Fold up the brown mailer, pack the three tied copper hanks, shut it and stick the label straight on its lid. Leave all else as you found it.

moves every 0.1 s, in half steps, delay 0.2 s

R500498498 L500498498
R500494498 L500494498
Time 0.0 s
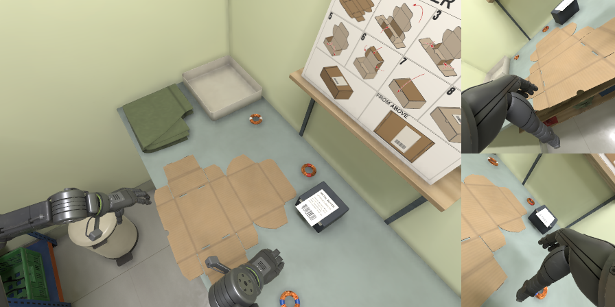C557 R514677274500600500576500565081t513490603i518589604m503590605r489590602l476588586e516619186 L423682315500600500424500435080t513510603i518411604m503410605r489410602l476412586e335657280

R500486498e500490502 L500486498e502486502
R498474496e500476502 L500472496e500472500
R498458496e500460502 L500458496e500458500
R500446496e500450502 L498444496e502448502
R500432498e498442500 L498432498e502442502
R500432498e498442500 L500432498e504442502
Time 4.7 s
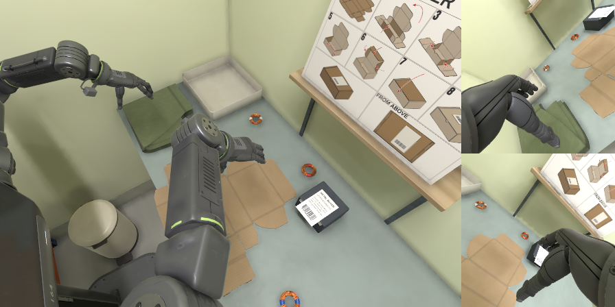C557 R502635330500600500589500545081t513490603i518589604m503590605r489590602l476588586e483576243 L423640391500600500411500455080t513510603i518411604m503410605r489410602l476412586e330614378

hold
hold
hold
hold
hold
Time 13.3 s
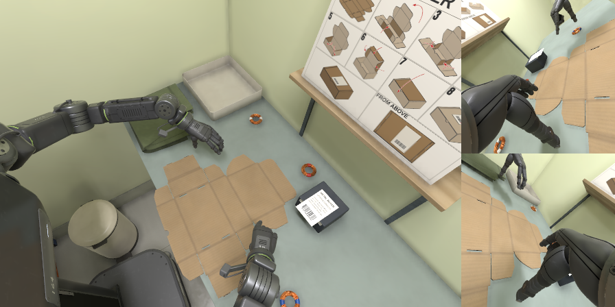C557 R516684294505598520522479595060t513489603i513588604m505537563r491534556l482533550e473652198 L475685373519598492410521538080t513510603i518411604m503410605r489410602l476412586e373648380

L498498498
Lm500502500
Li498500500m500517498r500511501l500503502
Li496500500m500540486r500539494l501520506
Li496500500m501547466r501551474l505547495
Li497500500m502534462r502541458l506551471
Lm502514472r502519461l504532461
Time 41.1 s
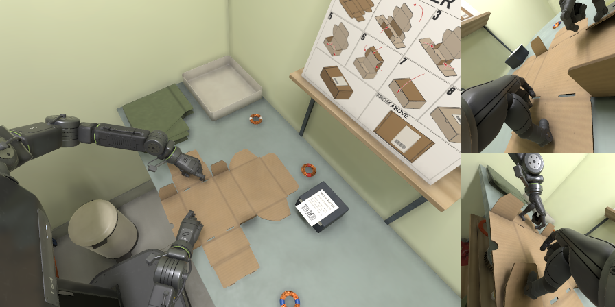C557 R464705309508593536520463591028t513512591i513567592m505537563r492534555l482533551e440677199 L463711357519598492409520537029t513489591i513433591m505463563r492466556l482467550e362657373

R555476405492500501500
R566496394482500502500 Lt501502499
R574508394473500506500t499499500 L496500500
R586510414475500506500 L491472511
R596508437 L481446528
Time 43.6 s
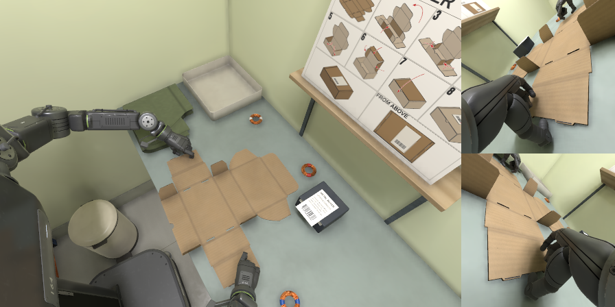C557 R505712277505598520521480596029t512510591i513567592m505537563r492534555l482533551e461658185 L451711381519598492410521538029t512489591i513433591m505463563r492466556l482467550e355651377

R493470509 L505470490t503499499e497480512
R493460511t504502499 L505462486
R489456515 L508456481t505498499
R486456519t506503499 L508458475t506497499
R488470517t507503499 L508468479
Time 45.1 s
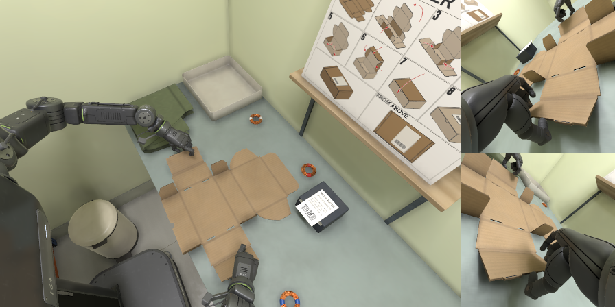C557 R504701280505598520520480596028t512512590i513567592m505537563r492534555l482533551e463655185 L453701378519598492410520538027t512488590i513433591m505463563r492466556l482467550e354645381

Rt508502499
Lt509501499
R489500513t508501499 L505500484
R484488521 L510488475
R479478532 L515480463
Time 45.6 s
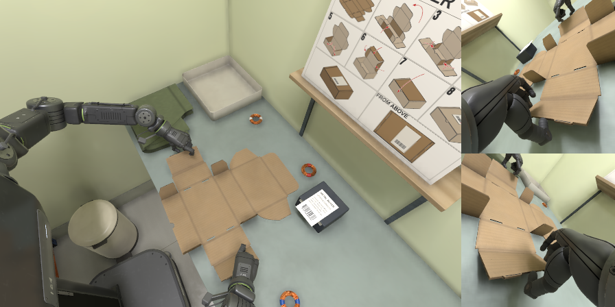C557 R504701281505598519520480596027t513512590i513567592m505537563r492534555l482533551e463655185 L453701378519598492410520538028t513488590i513433591m505463563r492466556l482467550e354645381

R474478542t508500499 L520478454
R472484546 L523484450
R470490547 L523490446t507502499
R474496538t505496500 L518496455t506504500
R482500522502502500500t503495500 Lt504505500
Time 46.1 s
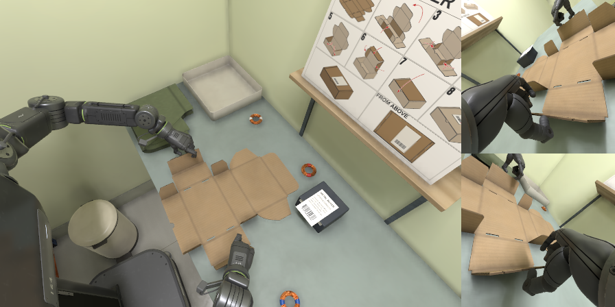C557 R500696288504598520520480596025t517515589i513567592m505537563r492534555l482533551e465657190 L457695371519598492410520538025t517486590i513433591m505463563r492466556l482467550e356644381

Rt502495500
R494504501t501495500 Lt502505500
Rt500495500 Lt501505500
Rt500495500 Lt500505500
Rt499495500 Lt499505500
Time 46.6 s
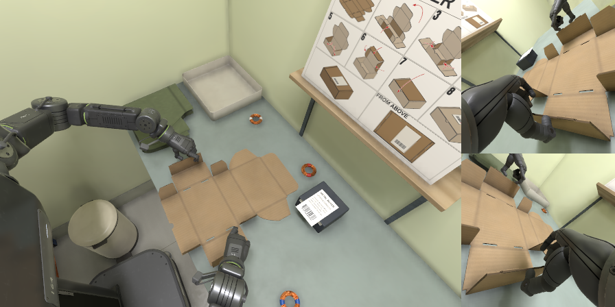C557 R498695291504598520521479596027t517512590i513567592m505537563r492534555l482533551e464659192 L459695368519598492410521538028t518488590i513433591m505463563r492466556l482467550e357645381

Rt498495500 Lt498504500
Rt498496500 Lt498504500
Lt499503500
Lt499502499
Rt500498500
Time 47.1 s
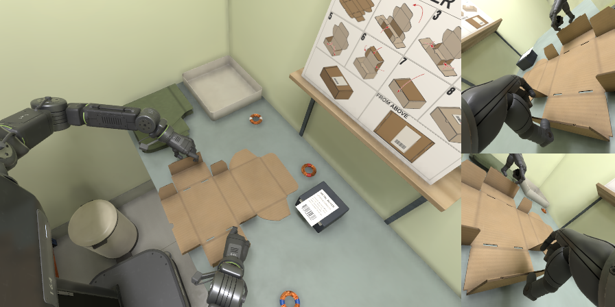C557 R498695291504598520521479596030t513509591i513567592m505537563r492534555l482533551e464659192 L458694367519598492410521538030t514491591i513433591m505463563r492466556l482467550e357645381

Lt500501499
R501492494500498500500 L497492508500502500500
R501474488498492498500t501499499 L498472522500506502500t500500499
R482470516493476493500t501500499 L526462518503524508500
R455478556487456487500t500502500 L562462504504546518500t500499500
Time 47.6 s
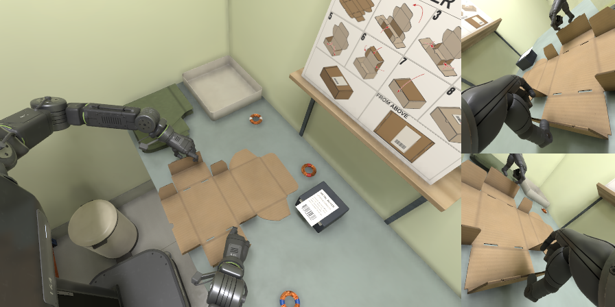C557 R498694291504598519520480596031t513508591i513567592m505537563r492534555l482533551e465658191 L458693369518598492410520539030t513491591i513433591m505463563r492466556l482467550e357644381

R429494590481440484500 L594472486506566527500t500499500
R422504607480432482500 L612476478507576531500e713492481
R424504606479436484500t500501500 L611478474507574529500e713458473
R427504596481440484500 L601478473508568527500e700430462
R436502581485450487500 L583478475508558523500e677408454
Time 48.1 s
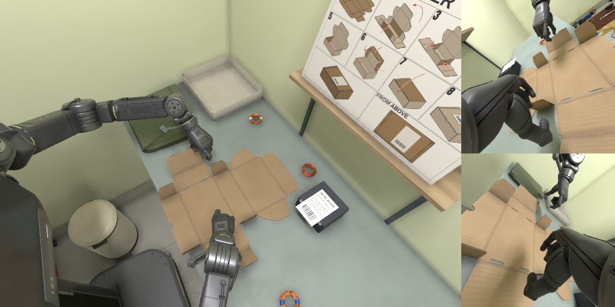C557 R486692308509599509479493598029t513510591i513567592m505537563r492534555l482533551e473658209 L476688367497600492433504574029t513489591i513433591m505463563r492466556l482467550e390644379

R455500552491466491500 L553480487507536515500e622424463
hold
hold
hold
hold
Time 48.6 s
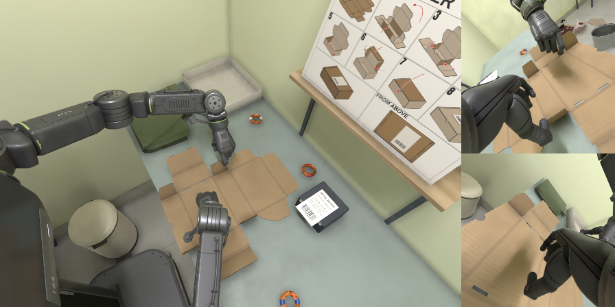C557 R478692318513599505457501590029t513511591i513567592m505537563r492534555l482533551e475656223 L486685365485599498454495589029t513489591i513433591m505463563r492466556l482467550e413632373

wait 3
R498500498 L498498498
hold
R500500498
R500500498
hold
hold
Li500500501
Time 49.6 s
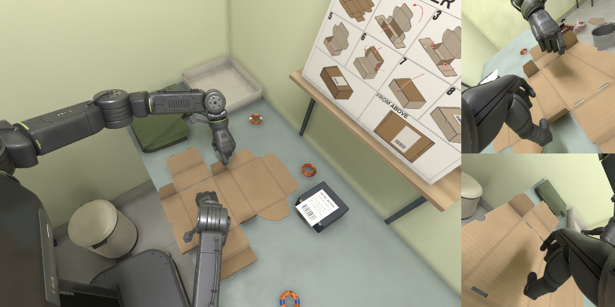C557 R478693318513599505457501590029t513511591i513567592m505537563r492534555l482533551e475656223 L487685365485599498454495589029t513489591i513432591m505463563r492466556l482467550e413632373

Lt501501503i500497505m500500504r500500501
Lt502507510i501490512m499497519r500502511l501502506
Lt501515513i502483512m498478537r498488536l500499524
Lt498519509i504484507m499457537r497464545l497477539
Lt499513503i502493502m500451522r497443532l494452532
Lt499506500i503496500m500471507r500459512l494447511
Lt500502500m500485500r501480500
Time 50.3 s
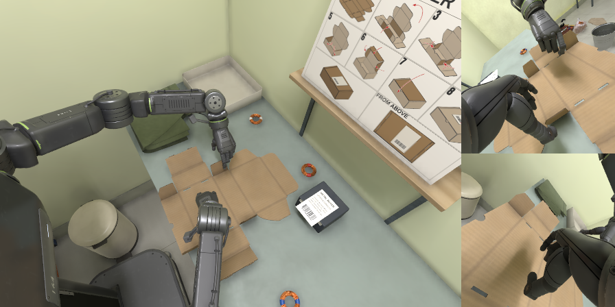C557 R478693318513599505457501590029t513511591i513567592m505537563r492534555l482533551e475656223 L486685365485599498454495589070t513507604i516413604m504435604r489446599l482458584e413632373

Lr501491498l500489496
Lt500501500l500496498
Rt501498503i500503505m500500504r500500501
Rt501493510i501510511m499503519r500498511l501498505
Rt502485512i502517512m498522536r498512536l501501523
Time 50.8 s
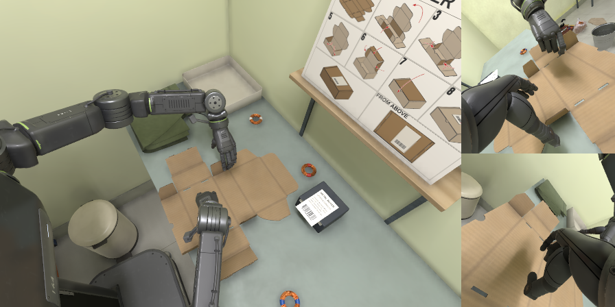C557 R478693318513599505457501590029t513511591i513568592m505537563r492534555l482533551e475656223 L486685365485599498454495589080t513510603i518410604m504411606r490411602l477414587e413632373

Rt500483509i504516507m499542536r497542545l497522538
Rt501486503i504508502m499549522r497556533l493552530
Rt499493500i502504500m500529507r500545511l492551513
Rt498497499m500516500r501519499l497530498
Rr501507499l501511496
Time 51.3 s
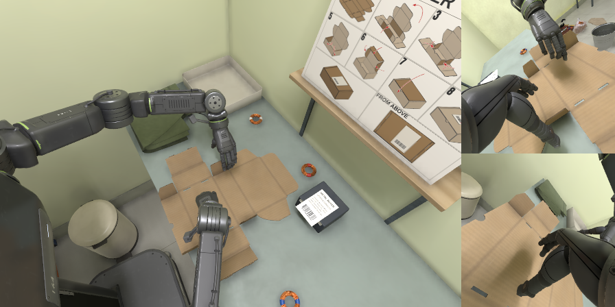C557 R478693318513599505457501590080t514491604i517587605m503580606r489577604l477566592e475656223 L486685365485599498454495589080t513510603i518410604m504411606r490410602l476413586e413632373

Rt499499500l501506497
Rr500503500l501504498
Rl500502499
hold
hold
